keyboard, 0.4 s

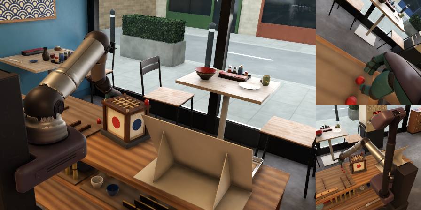R -212 676 1521, 0 100 0, 62 0 79, 30, tips 15 24 124, 23 69 125, 6 69 125, -10 41 66, -21 39 60. Base. Camera 1580, 2 39 92, 100 -5 0

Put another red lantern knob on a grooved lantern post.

> d1 f15 s1
